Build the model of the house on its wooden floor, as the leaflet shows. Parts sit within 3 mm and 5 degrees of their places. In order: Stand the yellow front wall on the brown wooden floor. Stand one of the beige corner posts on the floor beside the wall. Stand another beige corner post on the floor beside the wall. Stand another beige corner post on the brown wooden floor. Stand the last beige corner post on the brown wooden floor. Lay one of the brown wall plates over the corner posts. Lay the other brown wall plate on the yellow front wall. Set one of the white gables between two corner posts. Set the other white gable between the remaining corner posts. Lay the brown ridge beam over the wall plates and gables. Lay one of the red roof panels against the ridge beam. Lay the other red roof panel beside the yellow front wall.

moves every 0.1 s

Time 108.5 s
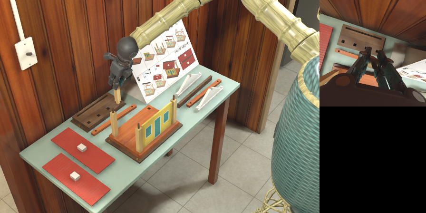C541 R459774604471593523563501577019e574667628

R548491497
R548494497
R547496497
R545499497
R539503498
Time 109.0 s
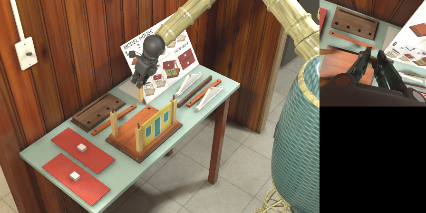C541 R482772603471593523563501577019e592659637

R529510499
R520515498
R509514499
R503511500
R500506499
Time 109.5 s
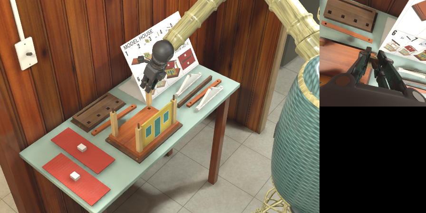C541 R492778603472593523563500577019e596660640

R500502499
hold
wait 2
R500501500
R500503500
R500504500
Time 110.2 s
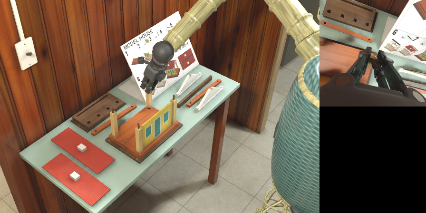C541 R492779603472593523563500577019e596661640

R499504499
R499504499
R500504500
R500504500
R500505499
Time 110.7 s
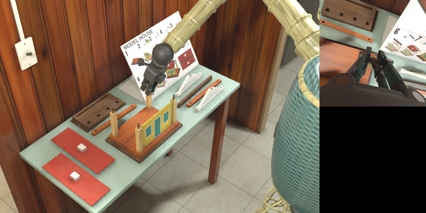C541 R491782603472593523563501577019e595662640

R500505499
R500504500
R501504500
R501504499
R500504499
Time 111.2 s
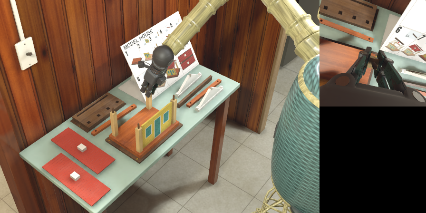C541 R492784603471593523563501577019e594663640

R499503500500500500500
R500502500
hold
hold
hold
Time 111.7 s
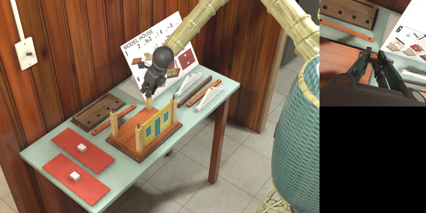C541 R492785603471593522563501577019e594664640

R500500500
hold
hold
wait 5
R500500500500500500517
hold
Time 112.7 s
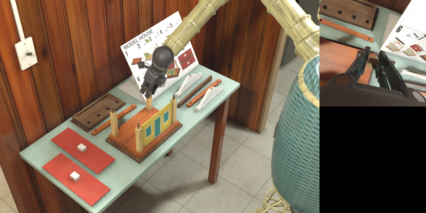C541 R492785603471593522563501577025e594664640

hold
R500499499
hold
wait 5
R500489499
R500478499
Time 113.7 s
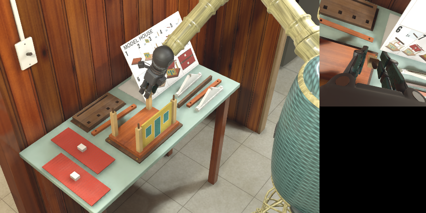C541 R492785603471593522563501577036e595663640

R500467499
R500461500
R498462500500499500500
R496467500500497499500
R491477501500492499500
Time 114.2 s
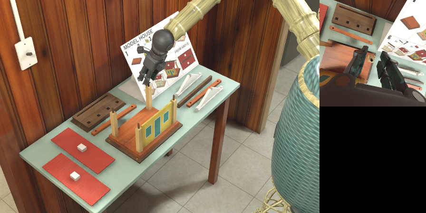C541 R491766603471593522562501578036e602654640

R487487503500488499500
R485497504500485499500
R484503503500483499500
R484508501500483499500
R485510500500483500500
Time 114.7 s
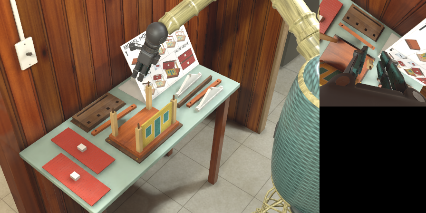C541 R483763604468594513537500593036e601658641

R487513498500482499500
R487514498500482499500
R488516497500483500500
R488516496500483500500
R489516496500483499500
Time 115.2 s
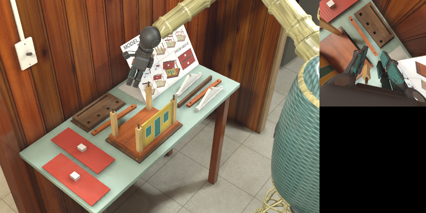C541 R475771603467594502504499600036e596667643

R489516496500483499500
R488516496500483500500
R488516495500482500500
R489517495501482499500
R489517495501483499497
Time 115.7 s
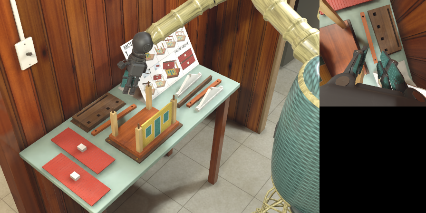C541 R469780601470595492471498596036e590677643

R489517495500483499500
R489518496500483499500
R489519497500483500500
R489520496500483500497
R490523496500483499500
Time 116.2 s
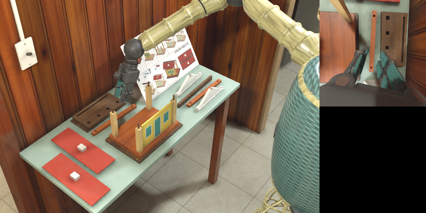C541 R463790598476596484441499581033e583689642

R491526495500485499500
R493528497500489500500
R495527498500493500500
R498521499500496500500
R500514499
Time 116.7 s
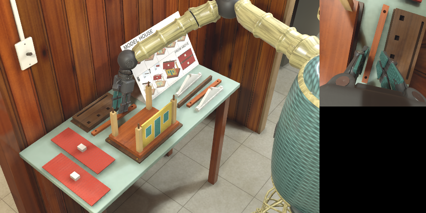C541 R459804597481596479427500569033e577701639

R500506500
R501502500
hold
hold
hold
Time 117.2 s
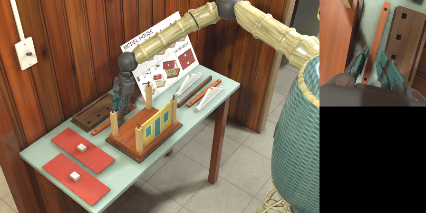C541 R459806597480596479427500568033e577702639

R500507499
R500515499
R501516500
R500510500
R500504500
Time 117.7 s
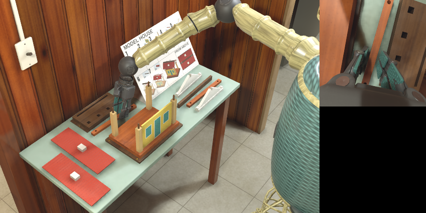C541 R460812597480596479427500568033e576705639

R500501499
hold
R500500499501500500467
hold
hold
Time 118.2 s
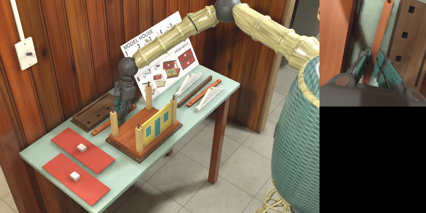C541 R460813597480596480427499568019e575705639

hold
R500499500
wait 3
R501488499
R502476499
R505462498500499500500
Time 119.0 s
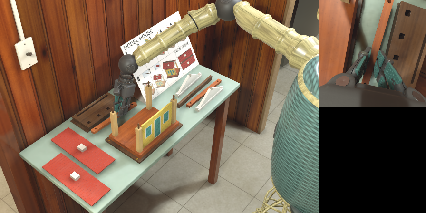C541 R460808597480596480427499568019e577702639

R509453497
R511449497500498500500
R513449496
R514449496500498499500
R515449495500497499500
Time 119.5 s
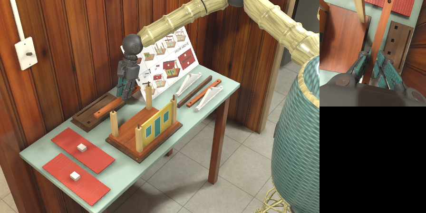C541 R466781595480596480425498566019e586687643

R517451493
R519455491499498499500
R520464489
R520475487500499499500
R517491488
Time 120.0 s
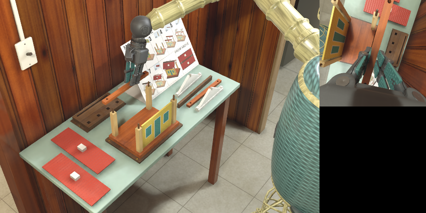C541 R477759590481596479423499564019e596676646

R514504491
R507511495
R502512498
hold
R500502499
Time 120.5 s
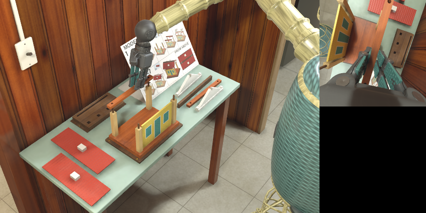C541 R480764588482596479423500564019e597677647

hold
hold
hold
R500500499
R500502499
R500505500
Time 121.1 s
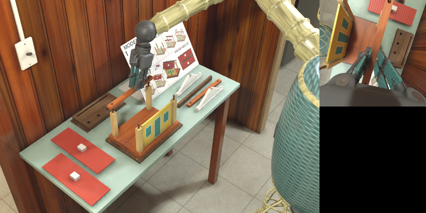C541 R480764588482596479423500564019e597677647

R500505500
R500504500
R500504499
R500504499
R500504499
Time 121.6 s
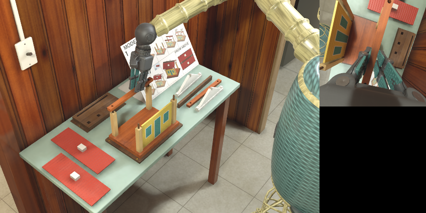C541 R480767588482596479423500564019e597678647

R500505500
R500505500
R500504499
R500504499
R500504499
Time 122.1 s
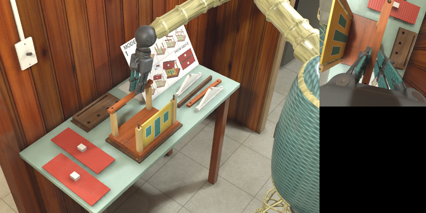C541 R480770588482596479423500564019e596680647

R500504500
R500504500
R501504500
R501504499
R500504499
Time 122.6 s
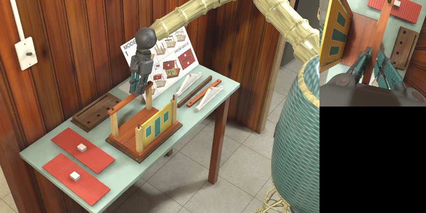C541 R481772588482596479423500564019e596681647

hold
hold
hold
R500501499500500500517
hold
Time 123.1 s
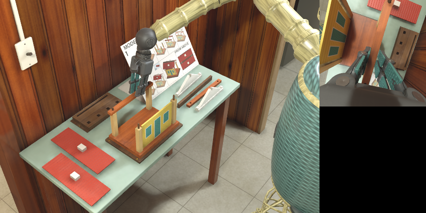C541 R481772588482596479423499564022e596681648

hold
hold
hold
hold
hold
R502488501
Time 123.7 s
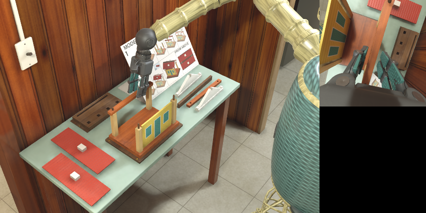C541 R481773588482596479423499564036e596681648

R506477503501500499500
R517472511502500498500
R528476519504500497497
R538486526505500495500
R544498530506500494500
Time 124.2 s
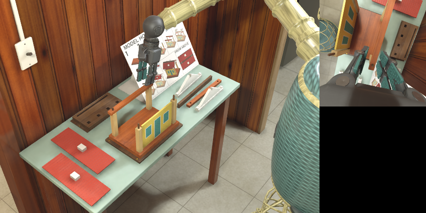C541 R492761596486598484423499564033e608674651

R546507530506501494500
R546512530506501494500
R545516529506500494500
R544519529506500494497
R544522528506500494500
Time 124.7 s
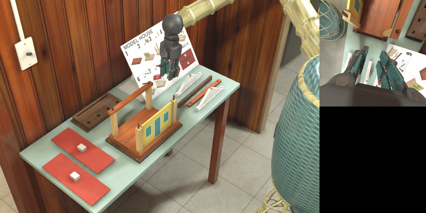C541 R516768613495600495424500564033e627676657

R544522528507500494496
R543522528507501494500
R543523527507501494500e529514507
R543524527506500494500
R543524528506500494500
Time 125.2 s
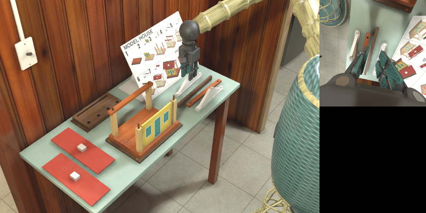C541 R540781629505600506424500565029e644682662

R543524527507501494500
R542526526507501494500
R539529525506500494500
R535531522505500495500
R526531516504500496500
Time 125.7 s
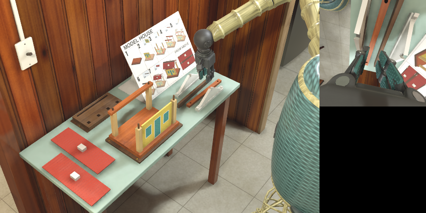C541 R561796643514598517424500565029e658690664

R516529510503500498500
R507522504502500499500
R502514501
R501507500
hold
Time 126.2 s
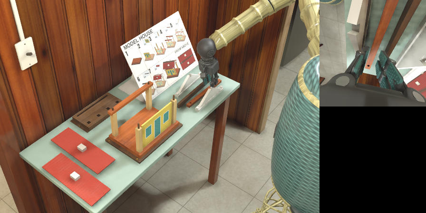C541 R566807646516597520424499565029e658693664

hold
hold
hold
R499507499e497504501
R498514499500501500500
R499515499
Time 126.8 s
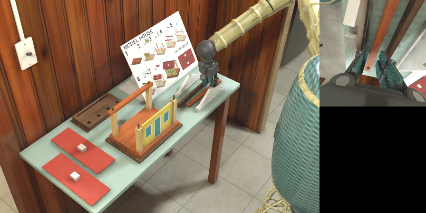C541 R565810646516597519425500566029e656694664

R500511499
R500505499
hold
hold
R500499500500500500471
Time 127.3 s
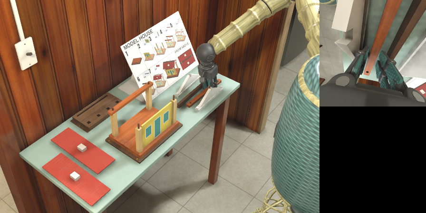C541 R565813646516597519425500566029e654694664

hold
hold
hold
hold
hold
R497488497
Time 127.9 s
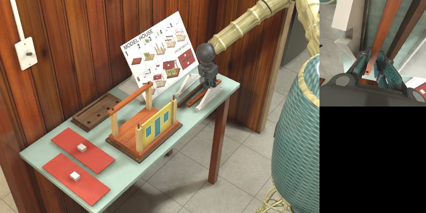C541 R565812646517597519425500566019e654694664

R494476493
R485466485
R477462477
R471463472
R468467469e466480494
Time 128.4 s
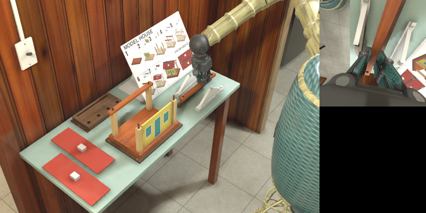C541 R556796637516597520425499566019e648686663

R467469467e464481493
R467470467
R467470467
R467471466
R468471465
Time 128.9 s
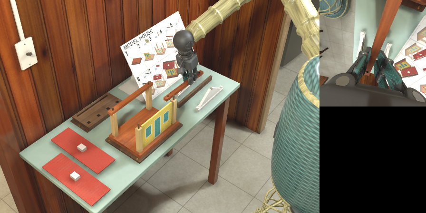C541 R537778616517597520425500566019e627674657

R468471464
R469472463e465483484
R470473462e466485483
R473474460500499500500e466484481
R474476458
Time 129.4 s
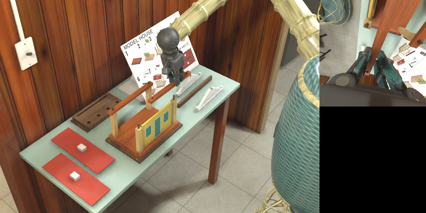C541 R521763595517597520424499565019e607664647

R475479455
R477484453500499500500
R480490454
R482496458499499501500
R486506468
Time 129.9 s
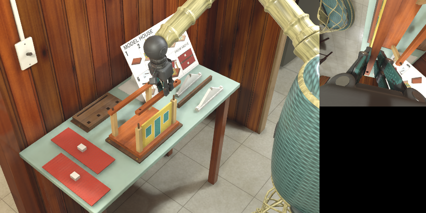C541 R510757571516597520423499564019e587657633

R491515478499499500500
R496517489
R499514497e495509501
R500507500e499507503
R500502500
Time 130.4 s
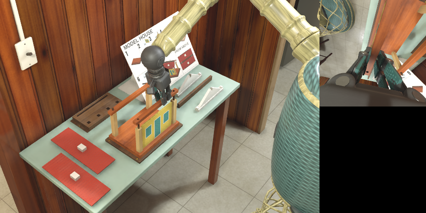C541 R508764567516597520423500564019e581661630

hold
hold
hold
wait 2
R500500500
R501502500
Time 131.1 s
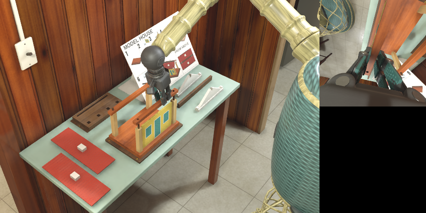C541 R508764567516597520423500564019e581661630

R501504501
R501504500
R500504500
R500504499
R500505499
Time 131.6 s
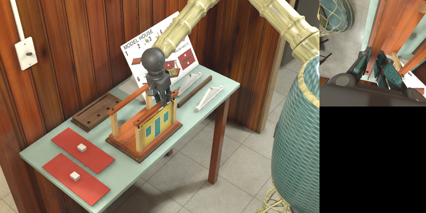C541 R508766567516597520423500564019e580662630

R500505500
R500505500
R500504500
R501504499
R501505499
